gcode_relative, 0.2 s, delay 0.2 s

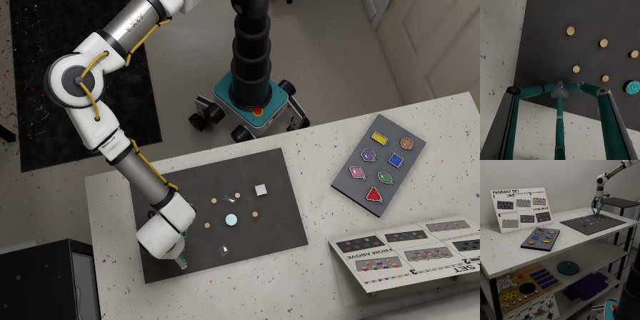R 328 -705 45, 0 0 -100, 73 68 0, 23, tips 0 -18 199, 15 9 199, -16 9 199. Base. Camera 544 -661 1242, -21 22 -95, 74 67 -1

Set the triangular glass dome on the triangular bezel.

G91 G1 X25.9 Y40.7 Z3.2 A0.0 B0.2 C-3.0 S8.3
